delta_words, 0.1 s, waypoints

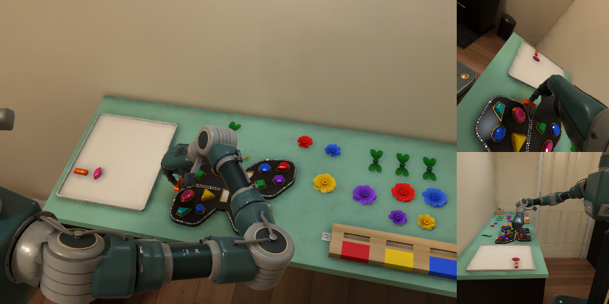R -170 1131 871, -3 100 3, -91 -4 41, 2, tips 15 35 124, 16 59 125, 7 45 62, -10 43 56, -22 41 51. Base. Camera 1967, -3 76 65, 100 4 0

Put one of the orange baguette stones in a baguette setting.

R right 94 down 4 near 12 ccw 4 close 2t501511497i502490497m500500501r500500500l501500501 B500500500
